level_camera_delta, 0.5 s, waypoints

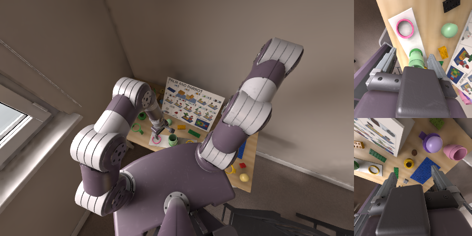R 335 693 408, 0 100 0, 95 0 32, 94. L -102 790 307, 1 100 -1, 66 0 76, 85. Base. Camera 936, 0 89 46, 100 0 0

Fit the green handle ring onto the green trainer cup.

R500500500500500500500 L310552568500439501500 B500500500
